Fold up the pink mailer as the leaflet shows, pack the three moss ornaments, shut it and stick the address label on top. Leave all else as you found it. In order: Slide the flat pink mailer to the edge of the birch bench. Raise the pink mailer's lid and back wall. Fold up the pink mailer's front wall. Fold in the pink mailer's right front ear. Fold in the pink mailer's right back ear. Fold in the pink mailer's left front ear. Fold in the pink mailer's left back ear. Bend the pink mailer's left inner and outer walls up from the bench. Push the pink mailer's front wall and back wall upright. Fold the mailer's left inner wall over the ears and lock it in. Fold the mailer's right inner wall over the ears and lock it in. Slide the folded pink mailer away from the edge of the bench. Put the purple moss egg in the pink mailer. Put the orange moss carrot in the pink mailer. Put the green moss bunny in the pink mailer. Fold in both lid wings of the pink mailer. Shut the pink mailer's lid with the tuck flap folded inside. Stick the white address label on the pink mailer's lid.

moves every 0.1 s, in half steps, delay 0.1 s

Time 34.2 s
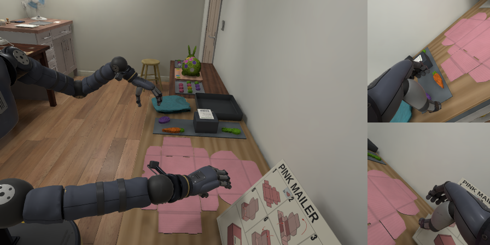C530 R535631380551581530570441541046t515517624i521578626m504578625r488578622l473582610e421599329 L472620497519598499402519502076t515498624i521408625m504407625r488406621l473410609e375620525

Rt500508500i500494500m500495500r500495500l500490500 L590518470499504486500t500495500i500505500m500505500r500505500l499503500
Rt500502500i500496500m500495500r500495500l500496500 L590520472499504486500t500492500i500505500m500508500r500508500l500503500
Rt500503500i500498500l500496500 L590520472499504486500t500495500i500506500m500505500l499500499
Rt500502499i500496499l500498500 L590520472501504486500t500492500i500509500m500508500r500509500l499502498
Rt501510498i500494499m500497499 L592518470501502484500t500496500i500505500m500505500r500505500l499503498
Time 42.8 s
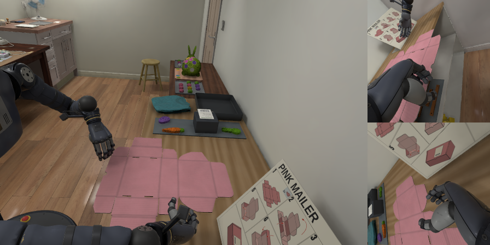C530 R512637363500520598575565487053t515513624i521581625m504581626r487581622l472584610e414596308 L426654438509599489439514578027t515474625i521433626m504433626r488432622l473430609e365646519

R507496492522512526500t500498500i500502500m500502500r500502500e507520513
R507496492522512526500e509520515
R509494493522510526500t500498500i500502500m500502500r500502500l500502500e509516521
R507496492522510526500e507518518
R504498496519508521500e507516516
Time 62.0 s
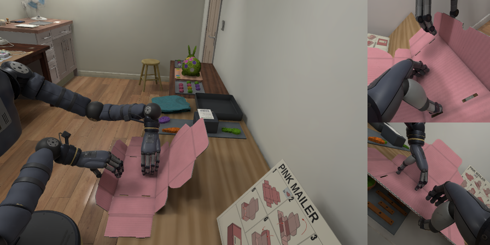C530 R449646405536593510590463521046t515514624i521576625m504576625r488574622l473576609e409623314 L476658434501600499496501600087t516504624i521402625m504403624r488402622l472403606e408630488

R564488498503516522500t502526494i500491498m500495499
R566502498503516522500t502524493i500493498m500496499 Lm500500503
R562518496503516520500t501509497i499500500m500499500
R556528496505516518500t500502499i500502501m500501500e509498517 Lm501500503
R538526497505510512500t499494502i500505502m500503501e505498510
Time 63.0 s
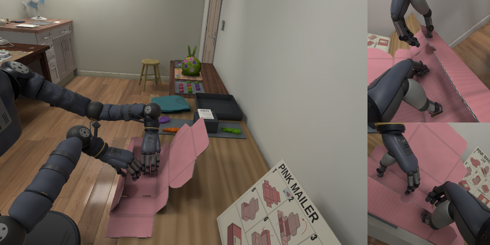C530 R462645405521598507597479508031t516527624i521572625m504573625r488573622l472575609e415619321 L476658434502600499496501600086t515503624i521403625m504403625r488402622l472403606e408630488

R444502504495484478500t499489500i500506500m500504500r500505500l500505500
R444514504497482478500t500490500e482512477 Lm502499502
R460514503499486486500t500494500r500504500
R484508501500494494500t500499500
Rt500502500m500501500
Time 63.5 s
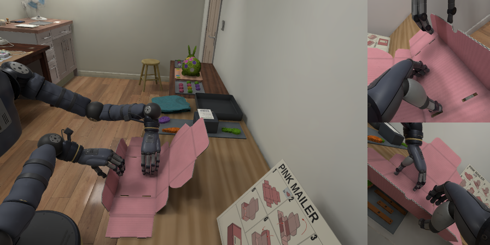C530 R448645406537593509590462521049t515514624i521578625m504577625r487578622l472580609e411622315 L476658434502600499496501600085t515503625i521403625m504403625r488402622l472403606e408630488

Lt499500499
hold
hold
R506502500
R508504499
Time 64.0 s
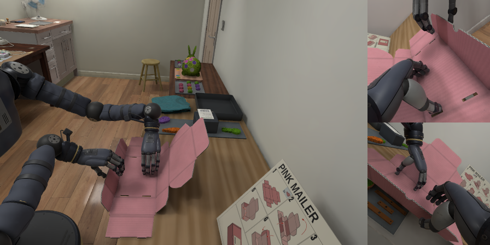C530 R448646406537593509590462521048t515516624i521578625m504578625r487578621l472580609e410622315 L476658434502600498496502600085t514503624i521403625m504403625r488402622l472403606e408630488

R508504499
Lm501499502
hold
hold
R496470472
R488444443504502502500
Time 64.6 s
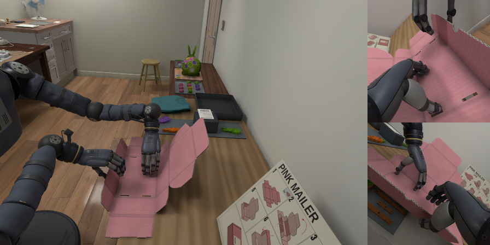C530 R449646406537593509590462521048t515516624i521578625m504578625r487578621l472580609e410622315 L476658434502600498496502600086t514503624i521403625m504403625r488402622l472403606e408630488

R482464433518504505500 Lt501500500
R482498435530508506500t500499500r500501500l500501500e428492411 Lt501500500
R484518439534510506500e416494412 Lm500500501
R486524445534508506500
R489522457528504508500
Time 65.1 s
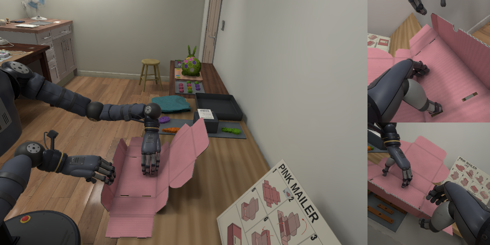C530 R444640389534591525592463509048t515515624i521578625m504578625r487579621l472581609e396618295 L476658434502600498496502600086t515503624i521403625m504403625r488402622l472403606e408630488

R492516467522502507500
R494514472520502507500
R494516472520502505500 Lm501499502
R491522461526506504500
R487528453530512504500i500501500m500501500 Lm501500503
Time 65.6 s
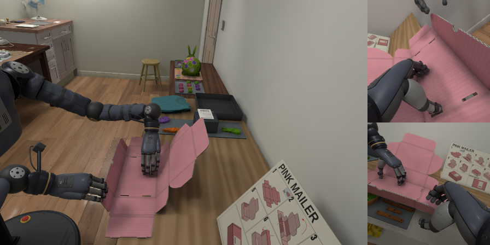C530 R440644380529585544595468499048t515515624i521578625m504578625r487579621l472581609e378613282 L476658434502600499496501600086t515503624i521403625m504403625r488402622l472403606e408630488

R486536463522514499500 Lt500500501
R491546483511516493500
R499554512495516484500
R510554531483514481500e527586544 Lt501500500m501499502
R538524529482506493500e546550537
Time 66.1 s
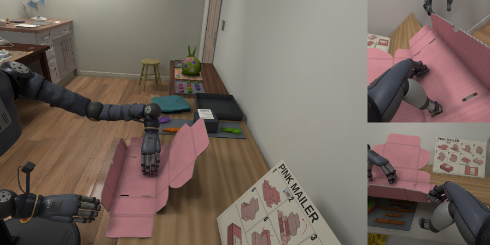C530 R437654374540576551591464482049t515515624i521579625m504579625r487579621l472581609e368617279 L476658434502600499496502600086t515503625i521403625m504403625r488402622l472403606e408630488

R565490516483496509500
R571470521483490521500
R562462536482488525500
R543460545482488529500i501500501
R525466550484488531500t500503500i501497500m500497500r500497500l500497500
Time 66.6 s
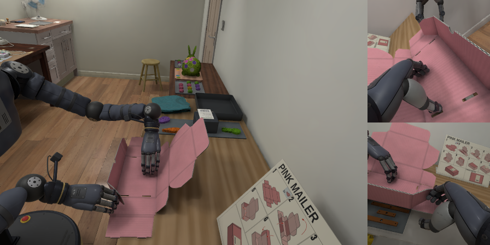C530 R451652381532586539595469491049t515515624i520578625m504579625r487579621l472581609e385621289 L476658434502600499496501600086t515503625i521403625m504403625r488402622l472403606e408630488

R512474557486488529500t500507500i500497500m500498500
R504484560488490525500t501516498i500493499m500496499r500494500l500494500e574484559
R499492550493494520500t502525494i500488498m500494498r500495500l500495500 Lt501500499
R498500536495498512500t504531491i500484497m500492498
R496504526498498506500t503523492
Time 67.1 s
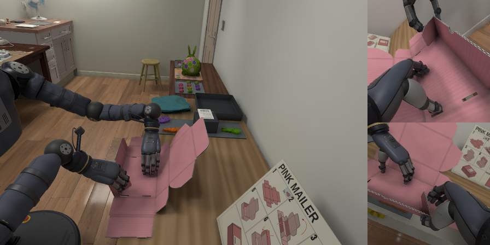C530 R452646396507595529600492503032t515526623i521572625m504575624r487574621l472575609e405616303 L476658434502600498496502600086t515503625i521403625m504403625r488402622l472403606e408630488

R495506520t502517494i500486496m500491499r500494500l500494500 Lm501499502
R495508518t500509498i500488497m500492500r500493500l500493500
R495510516i500487497m500493500r500493500l500493500 Lt500499500
R493512516t502510497i499486496m500495499r500494500l500494500
R493514516t503513495i499486495m500495499r500494500l500495500 Lt500499501
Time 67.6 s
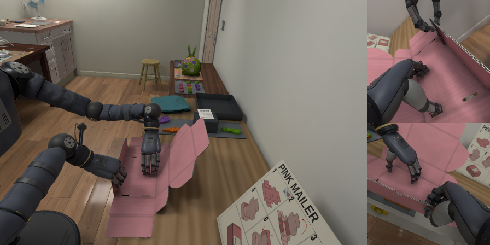C530 R450647400505596528600494503005t514542620i521561623m504562623r487566621l472568609e408618308 L476658434502600498496502600086t515504624i521403625m504403625r488402622l472403606e408630488

Rt503515494l500496500 Lm500497501
Rt503513495i500489497l500497500 L498528502
R504510500t503508498i501492499m500499501r500498500 Lt500501500
R508506495t502504499i500495499m500500501r500499500
R511504491t500502499i500498499m500500499r500501500l500501500 Lm500496502
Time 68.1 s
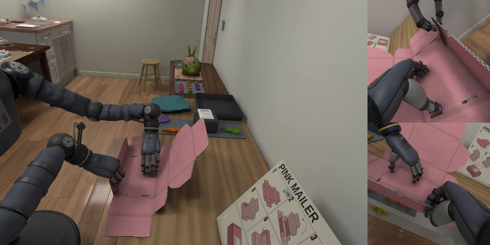C530 R449647401505596528600494503004t514541621i520560624m504559623r488560621l472562609e408618308 L476658434502600499496501600085t515503625i521403625m504404625r488402622l472403606e408630488

R513504487t499502499i499499499m500499499r500501500l500501500 Lt500501500m500496502
R513500483t498501499i499501499m500501499r500502500l500502500 Lm500496502
R513498479i500500499m500501500r500501500l500501500 Lm500496502
R512500471502502496500t499500499i500502500m500502500r500502500l500502500
R511504463505504490500t499499499i500503500m500504500r500504500l500504500 L498528502m500495502
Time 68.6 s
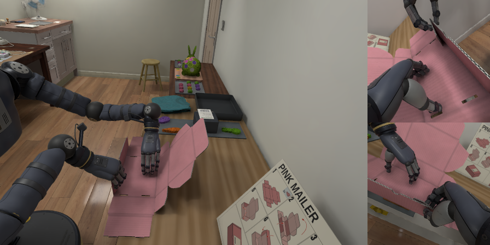C530 R451646398504596528600495504007t514538622i520561623m504560622r487561621l472563609e407617306 L476658434502600499496501600085t515503625i521403625m504404625r488402622l472403606e408630488

R507510454507506484500t499484502i500516502m500514502r500512500l499515500
R505518450509508479500t500488502i501511502m500507502r500508500l500508500
R497526448514510475500t501479502i501515501m500513502r500513500l500512500e429508445 Lt500502499
R491530453514510473500t501487501i501506500m500509501r500509500l501508499 L498528504m500494501
R494520472509506483500t501492501
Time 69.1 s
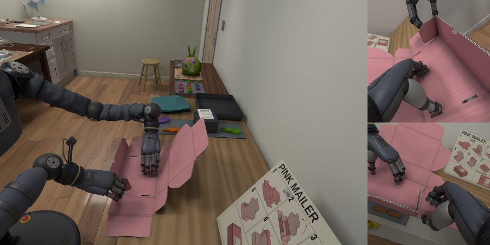C530 R453649386522591535597478496034t514523623i521575625m504571624r487572622l472575610e393619293 L476658434501600499496501600085t515503625i521403625m504404625r488402622l472403606e408630488

Lt499500500
Lt500499501
R504504502
Rt500499500 Lm501495502
R508504497500498502500t500502500r500499500l500498500 Lt500499500
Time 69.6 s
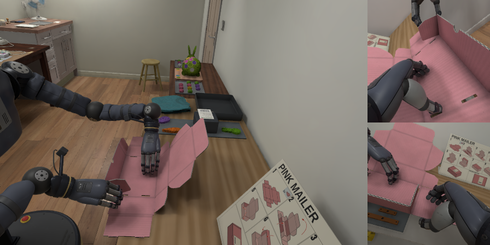C530 R452651382530587538595470492049t515515624i521579625m504579625r487579622l473582609e387620289 L476658434501600499496501600086t515504625i521403625m504403625r488402622l472403606e408630488

R537500480503494512500t500501500i500499500m500499500
R567494462509488523500t500502500i500497500m500498500r500498500l500497500
R579490453510486527500t500506499m500499500
R579492453510486527500t500503500m500497500r500497500l500497500 L498528500
R581496461510486527500t500506499i500498500m500499500 Lm500495502
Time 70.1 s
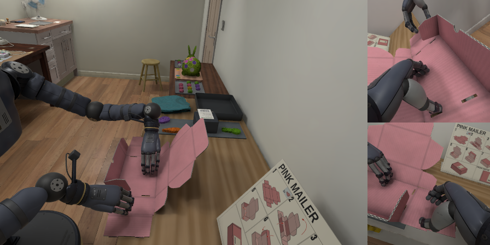C530 R463650376515589544599484499045t515517624i521577625m504577625r487577622l473579609e388612287 L476658434502600499496501600086t515504624i521403625m504403625r488402622l472403606e408630488

R584502470510486527500t501512498i500494499m500496499r500497500l500497500
R588508478510486527500t500501500i500499500m500500501
R589516486510486527500t500507499i500496500m500497500r500497500l500497500
R587518490510488525500t499495502i500500501m500498501
R581518491508488525500t500503500i500498500m500499500
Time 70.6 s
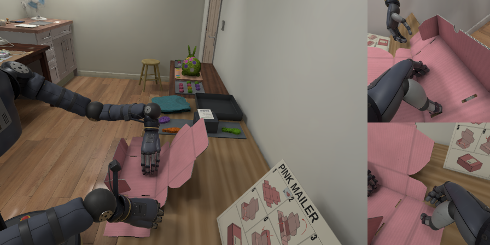C530 R485650369486584552599509512034t515525623i521573625m504575625r487574622l473576609e401608295 L476658434502600499496501600086t515504624i521403625m504403625r488402622l472403606e408630488

R553512493505492516500t500495501m500499500e546498555 Lt499498500
R522506497m500499500e517494519
Re500498500 Lm499495501
Ri500501500
R504506498500500500500
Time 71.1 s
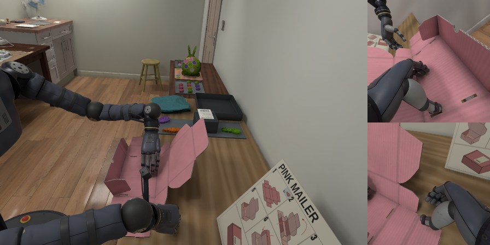C530 R495652368473579554596520519034t515522624i521571625m504572625r487572622l473574609e411609307 L476658434502600499496501600086t515503624i521403625m504403625r488402622l472403606e408630488

R498506524500502500500
R490502555500504500500
R474490552498504500500
R458474529494504498500
R449468521490504495500
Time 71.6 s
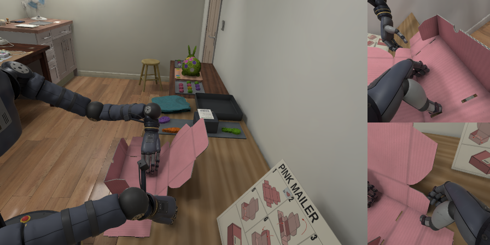C530 R492651377474580554597520517035t515522624i521572625m504572625r487572622l473574609e411609307 L476658434501600499496501600086t515503624i521403625m504403625r488402622l472403606e408630488

R448470531490504495500i500499501e488468473
R459476545490502495500i500498501e501474492
R472482558488502493500
R490494565489508487500
R506504567489512479500i501498499
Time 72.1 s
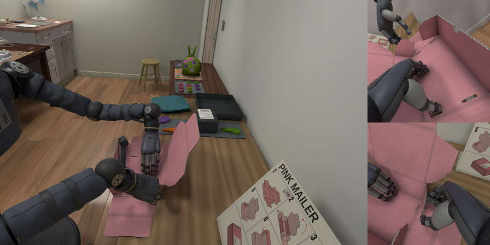C530 R479643387482586547598515511036t515522624i521573626m504572625r487572622l473574609e409603302 L476658434501600499496501600085t515503624i521403625m504403625r488402622l472403606e408630488

R522514562492512475500
R532524554492512475500
R541534545491510477500 Lt501500500m500495502
R544540537493508480500
R531530522497506486500i500501500
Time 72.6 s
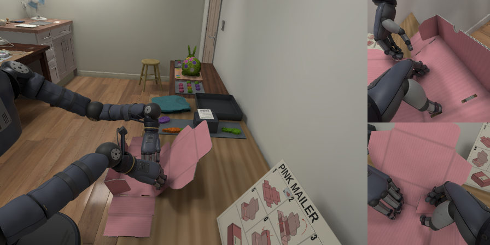C530 R485647402506592540600493500034t515522624i521570625m504572625r487572622l473574609e416607313 L476658434502600499496501600085t515503624i521403625m504403625r488402622l472403606e408630488

R512514507498502496500i499501500 Lt501500501
R491486481501496510500
R475462456504490524500 Lm500494502
R478460440506488530500e483454451
R488474435506486532500e483462459
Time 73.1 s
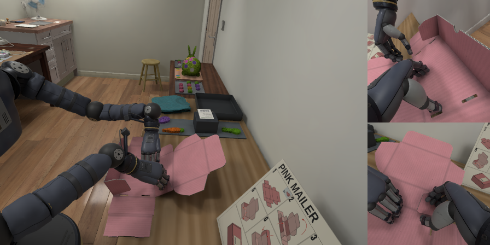C530 R485646401504592539600496501035t515522624i521571625m504572625r487572622l473574609e416606313 L476658434502600499496501600085t515503625i521403625m504403625r488402622l472403606e408630488

R507492426508486529500e480480465
R519508419509490523500 Lt500501499
R518510441507494513500
hold
R504504498
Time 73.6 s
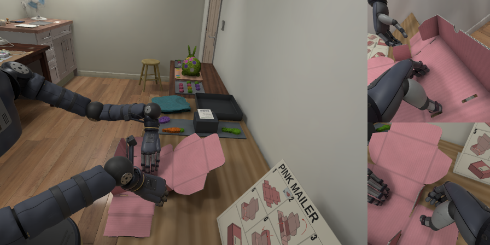C530 R485644383480587545598517512035t515522624i521571625m504572625r487572622l473574609e411601304 L476658434502600499496501600085t515503625i521403625m504403626r488402622l472403606e408630488

hold
hold
Lm499494501
hold
R504506498
hold
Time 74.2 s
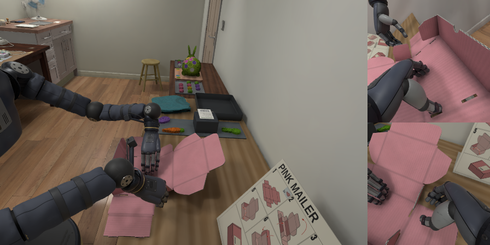C530 R485644382480587545598517512035t515522624i521571625m504572625r487572622l473574609e411602304 L476658434502600498496502600086t515503624i521403625m504403625r488402622l472403606e408630488

hold
hold
R500482496 L498508500
R496462494 L498488500m500494501
R495452492 L500464504
R492450493 L499438508m501502499
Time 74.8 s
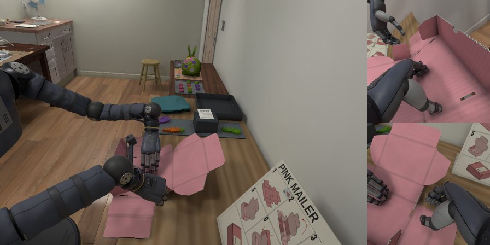C530 R485640381479587545598517511035t515522624i521571625m504572625r487572622l473574609e410600303 L475657434500600501497499600088t515503624i521403625m503398627r488402622l472403606e409630488

R490450493 L499430512m500505499
R492454495498498500500t500498500i500503500m500502500r500502500l500502500 L499434512500498500500t500499500i500501500m500500499r500502500
R494474506498486496500 L495458514500494500500m500504499
R495494520497472492500t500496500i500504500m500504500r500504500l500504500 L489482515500490500500t500498501i500502501m500504500l500501501
R494504526495466490500e511496513 L489494515500486500500t500496501i500503501m500501500
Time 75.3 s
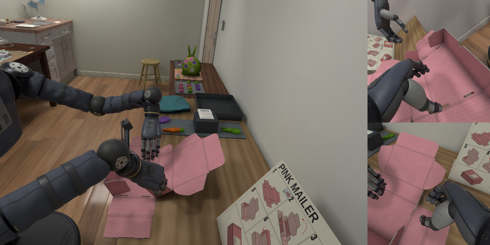C530 R483628380479588543597516516038t515521624i521573625m504573625r487574622l473576609e410596302 L475641437500600502494498600086t515503624i521404625m504400625r488403622l472403606e412623490

R492502526495466488500t500496500i500503500m500504500r500504500l500504500e511496513 L489496515500486500500t500491501i500506501m500501500r499502500l500502501
R492502524495466488500i500503500 L487494513500488500500t500499500i500501500m500501500l500497499
R492502524495466490500t500496500i500504500m500503500r500503500l500503500 L487494515500486500500t500493500i500503500m500504500r500502500l500501501
R492502524495466490500m500503500r500503500l500503500 L489494515500486500500t500502499i500499499m500501500
R492502526495466488500t500496500i500503500m500503500r500504500l500503500 L489496515500486500500t500494500i500504500m500502500r500501500l501504502
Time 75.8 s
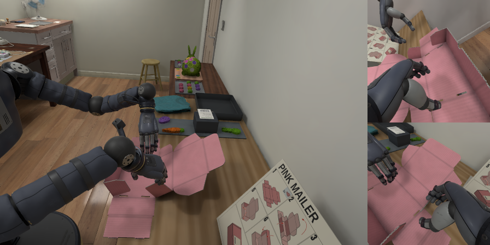C530 R481629387476592531588507546047t515516624i521578625m504578625r487578622l473580609e413596306 L471640441500600502481498598077t515497625i521408626m504404625r487405622l472402606e408626496

R492502526497466488500t500497500i500503500m500503500l500503500 L489496513498488500500t500504499i500499500m500502500r500501500
R492502524497466490500t500496500i500503500m500503500r500503500l500503500 L489494513498488500500t500502500m500503500r500502500
R492502524495468490500i500503500m500503500r500503500 L489494515500486500500
R492502526495468488500t500497500i500503500m500503500r500503500l500503500 L487494515500486500500m500500501r500502500l500501500
R490502525495466488500t500497500i500504500m500504500r500504500l500504500 L487494515500486500500t500495500i500502500m500501500
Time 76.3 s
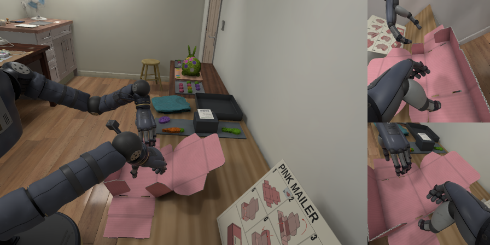C530 R479629393478596519569501572057t515511624i521582625m504583625r487583622l473585609e417598312 L469638445500600501469499595075t515498625i521408626m504408625r488407622l473406607e404629500

R490502523495466488500t500497500 L489494515500488500500t500499500m500502500r500502500l500501501
R492502524495466490500t500496500i500504500m500504500r500504500l500503500 L489494513500488502500t500494500i500503500r500501500
R492502524495466490500l500502500 L489494513500486502500t500500499m500503500r500502500l500502501
R490502523495466488500t500496500i500504500m500504500r500504500l500503499e513492523 L489494515500486500500t500496500m500501500r500501500
R490502523495466488500t500496500r500503500 L489494515500486498500t500501500m500502500r500502500
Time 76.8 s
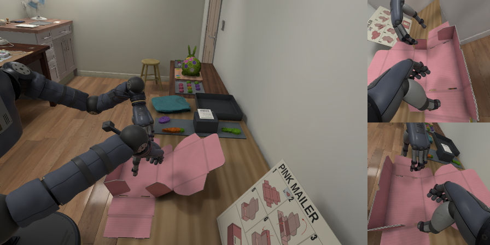C530 R477630399485599508542499591066t515506624i521588625m504588625r487588622l472591609e420599319 L465636449499600501457499590069t515494625i521411626m504410625r488409622l473409609e400630505

R490502523495468490500t500496500i500504500m500504500r500504500l500503499 L487494515500488500500t500501500r500501500
R490506525497468490500t500496500i500503500m500503500r500503500 L487496513500488500500t500501500i500501500m500502500r500502500l500501500
R492512524497466490500t500496500i500504500m500504500r500504500l499505498 L489494515500486500500t500496500m500501500r500501500
R491522521495468490500t500496500i500503500m500504500r500503500l500504498 L489494515498486500500t500499500i500502500m500502500r500502500l500501500
R493546518495476492500i500503500r500503500l500503499 L489494513498488500500t500495500
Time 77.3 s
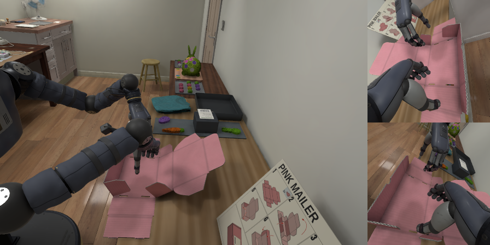C530 R475632406495600501511500599077t514501624i521593625m504593625r487593622l473594608e423598326 L462635453500600501445499584067t515494624i521412626m504412625r488412622l473410609e396631509

R495574512496484494500 L487494513500488500500t500501500i500502500m500502500r500502500l500501500
R498590506500490496500 L489494515500486500500t500496500i500501500
R500594500e492540503 L489494513500486500500t500501500i500502500m500502500r500502500l500502500
R500578498 L489494513500486500500t500496500i500501500m500501500r500501500
R498554500 L487494515500488500500t500501500i500502500m500501500r500501500
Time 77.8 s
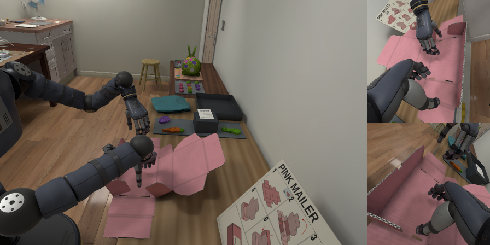C530 R474652409500600498496502600083t514498624i521596625m503596625r487596622l473596607e423607330 L459633457500600500435500576062t515490625i521414626m504414625r488414622l473412609e393632512

R498540500 L487494515500488500500t500497500i500501500m500501500
R500532498 L489494513500488500500t500502500
R500532496 L495498510500492502500
Rt501500500 Lt500502500
R500532496m501503502
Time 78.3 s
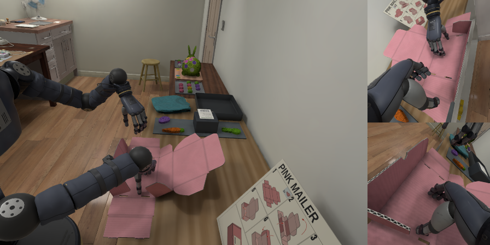C530 R474658409501600500497500600082t514498624i521595625m504594624r487596622l473596607e422611330 L455631461500600500427500569060t515490625i521415626m504415626r488415622l473413609e390632515

Rt501501500 L506504498500500500500
hold
Rm500504502 L502504500498498500500r500501500l500501500
Rt501502500m500505502 L494508504490490499500t500495500i500502500m500502500
L483514509482480499500t500499500r500502500l500501500
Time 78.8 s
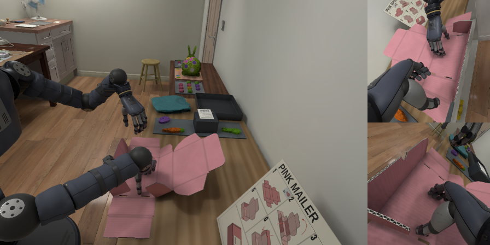C530 R474658409501600501497499600082t515497624i521595625m504593624r487596622l473596607e421611330 L455632461501600499427501568061t515491625i521415626m504415626r488415622l473413609e389633515

Rm500506503 L477518511478474499500t500495500i500502500
Rt500502501 L475520510478472499500t500501500l500501500
Rt500503501 L477520509478474499500
Rm499507502 L477520509476474498500t500500499r500501500l500501500
L477520509476474498500t500500499i500501500m500501500
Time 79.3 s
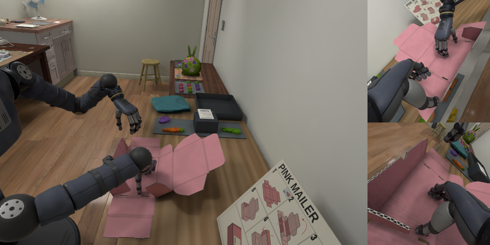C530 R474658409502600501497499600082t515497624i521596625m505593625r487596622l473596607e421611330 L448636462505598480413514548056t515488625i521417626m504417626r488416622l473415609e374641519

Rm499508502 L477520509478474499500t500500499i500500499r500502500l500501500
L477520509478474499500t500496500i500503499m500502499
Rm499508502 L477520509478474499500t500499501i501500500m500501500l500501500e431538479
Rm499509502 L477520509478474499500i500501501m500501500
L478520507476474498500t500500501r500501500l500501500
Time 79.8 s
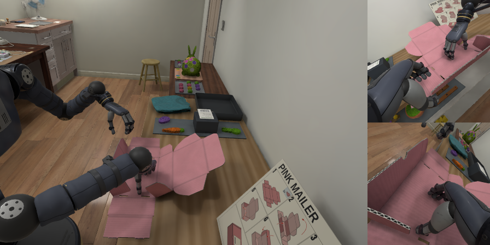C530 R474658409502600501497499600082t515498624i521596625m504594625r487596622l473596607e421611329 L441640464516591462405525520052t515486624i521419625m504419625r488418622l473416609e354651517

L476520506476474498500i500502500m500501500
Rt500503501m499510502 L476522506478474499500t500500499i500500499r500502500l500502500
L476522506478474499500t500495499i500503499m500502499l500501500
L478524507480474499500t500500499i500501500m500501500
L488534499488476493500
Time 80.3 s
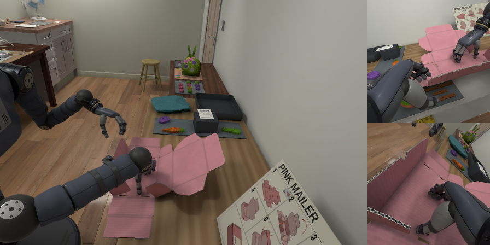C530 R474658409502600501497499600082t515498625i521596625m504594625r487596622l473596607e421612329 L433644465530580448405528490051t515485624i521420625m504420625r488420622l473418609e333660505

Rm499511501 L501548488501480488500t500502500
Rt501502500 L509558479511484485500
Rm498511501 L516558477517486483500
L511538485513492489500
Rt501501499
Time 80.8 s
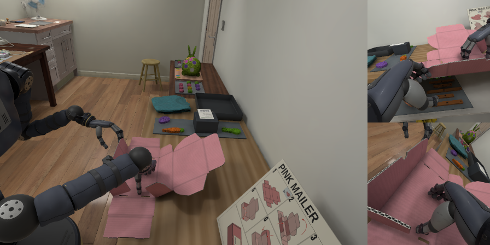C530 R474658409502600501497499600081t515499625i521596625m504595625r487596622l473596607e421611329 L433656461548576457412541474050t515486624i521421625m504420625r488420622l473418609e317664484

hold
Rm498511500
L506502502
hold
Rt501500501 L508504503
